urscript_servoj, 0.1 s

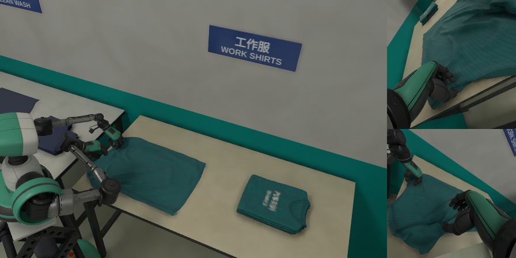R joints 73 8 -79 117 25 -108 85, 383 111 1033, 17 2 -98, 98 8 17, 47, tips 15 16 124, 21 78 125, 4 78 126, -13 78 122, -28 80 109. L joints 55 48 -58 55 104 -60 -71, 564 336 821, 0 0 -100, -50 87 0, 17, tips 15 -31 124, 21 -62 125, 4 -63 125, -13 -63 122, -28 -65 109. Torso joints 303. Base. Camera 25 -1233 2336, 45 61 -65, 81 -58 2
servoj([1.2712, 0.1316, -1.3844, 2.0441, 0.4390, -1.8875, 1.4885]) # right
rq_move(130) # right
set_thumb([0.015, 0.016, 0.124]) # right
set_index([0.021, 0.078, 0.125]) # right
set_middle([0.004, 0.078, 0.126]) # right
set_ring([-0.013, 0.078, 0.122]) # right
set_little([-0.028, 0.080, 0.109]) # right
servoj([0.9601, 0.8311, -1.0109, 0.9601, 1.8140, -1.0523, -1.2400]) # left
rq_move(211) # left
set_thumb([0.015, -0.031, 0.124]) # left
set_index([0.021, -0.062, 0.125]) # left
set_middle([0.004, -0.063, 0.125]) # left
set_ring([-0.013, -0.063, 0.122]) # left
set_little([-0.028, -0.065, 0.109]) # left
set_torso([0.303])
set_base([0.000, 0.000, 0.0000])

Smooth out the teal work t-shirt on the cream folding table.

set_thumb([0.015, 0.015, 0.124]) # right
set_index([0.021, 0.078, 0.126]) # right
set_middle([0.004, 0.078, 0.125]) # right
set_ring([-0.013, 0.077, 0.121]) # right
servoj([0.9576, 0.8237, -1.0099, 0.9474, 1.8145, -1.0507, -1.2489]) # left
rq_move(210) # left
set_index([0.021, -0.063, 0.125]) # left
set_middle([0.004, -0.062, 0.126]) # left
set_base([0.000, 0.000, 0.0002])
